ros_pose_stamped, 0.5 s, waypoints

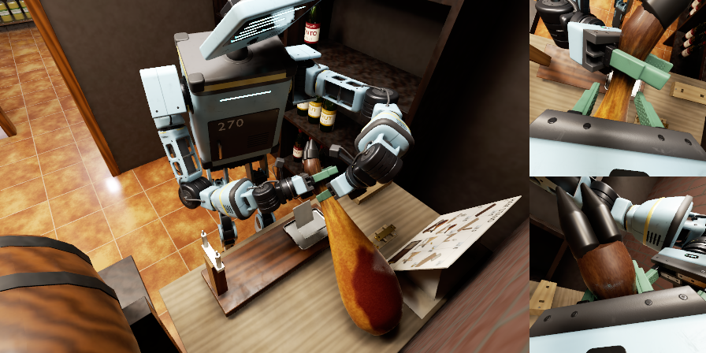R 434 160 354, 8 95 30, 68 -28 68, 42. L 492 125 332, -46 -18 -87, -30 95 -4, 62. Base. Camera 945 -249 942, -66 26 -70, 35 94 1
right_pose: {position: {x: 0.4337, y: 0.1596, z: 0.3538}, orientation: {x: -0.249, y: -0.535, z: -0.759, w: 0.275}}
right_gripper: {position: 0.0421}
left_pose: {position: {x: 0.4919, y: 0.1249, z: 0.3318}, orientation: {x: 0.141, y: -0.956, z: 0.059, w: 0.252}}
left_gripper: {position: 0.0622}
base: {forward: 0.0000, left: 0.0000, turn_left: 0.000}

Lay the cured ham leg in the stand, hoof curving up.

right_pose: {position: {x: 0.4374, y: 0.1590, z: 0.3555}, orientation: {x: -0.246, y: -0.536, z: -0.759, w: 0.275}}
right_gripper: {position: 0.0323}
left_pose: {position: {x: 0.4966, y: 0.1488, z: 0.3478}, orientation: {x: 0.192, y: -0.925, z: 0.204, w: 0.255}}
left_gripper: {position: 0.0682}
base: {forward: -0.0001, left: 0.0002, turn_left: 0.000}
